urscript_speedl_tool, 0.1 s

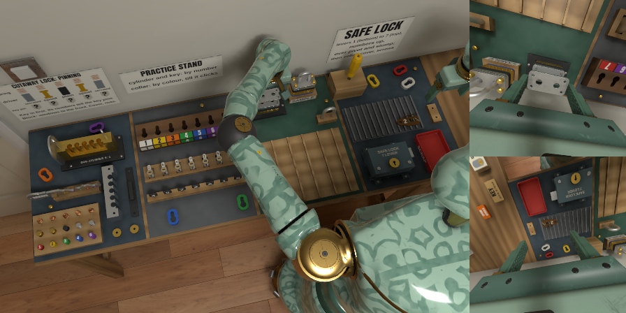R 568 1009 568, 1 100 1, -98 1 -21, 84. L 100 1152 651, 0 100 1, -98 1 -21, 75. Base. Camera 1258, 0 93 36, 100 0 0

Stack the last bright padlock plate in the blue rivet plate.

speedl(in_tool([0.000, 0.000, 0.000, 0.00, 0.00, 0.00]), a=5) # right
rq_move(60) # right
speedl(in_tool([-0.008, 0.002, 0.042, 0.00, 0.00, 0.00]), a=5) # left
rq_move(101) # left
set_base([0.000, 0.000, 0.00])
